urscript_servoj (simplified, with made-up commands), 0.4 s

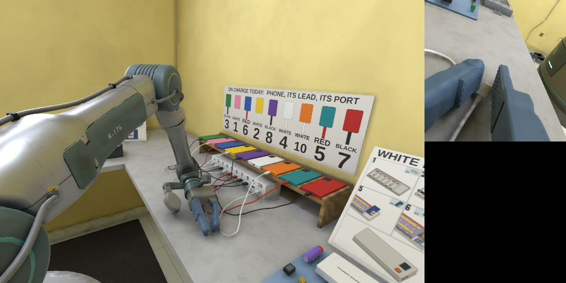R joints -65 65 85 -33 97 -24, 329 319 21, 15 -94 -31, -97 -20 12, 15. Torso joints 143. Base. Camera 225 -164 426, 21 94 -28, 98 -21 4
servoj([-1.1279, 1.1360, 1.4761, -0.5727, 1.6939, -0.4204])
rq_move(213)
set_torso([0.143])
set_base([0.000, 0.000, 0.0000])

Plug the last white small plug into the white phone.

servoj([-1.0694, 1.1831, 1.3533, -0.4549, 1.7958, -0.3960])
rq_move(205)
set_base([0.000, 0.000, -0.0001])
